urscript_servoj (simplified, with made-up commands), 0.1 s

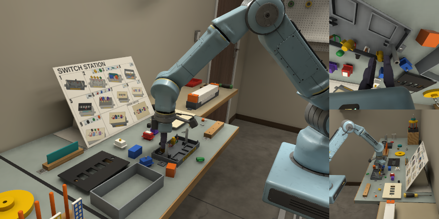R joints -38 40 -8 100 -4 47 -24, 501 287 50, 0 0 -100, -62 79 0, 19. Torso joints 524. Camera 125 903 437, 49 -80 -34, -84 -54 5
servoj([-0.6695, 0.6929, -0.1352, 1.7508, -0.0768, 0.8222, -0.4177])
rq_move(189)
set_torso([0.524])

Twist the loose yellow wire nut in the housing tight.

servoj([-0.6375, 0.7026, -0.0910, 1.7629, -0.1045, 0.7857, -0.5246])
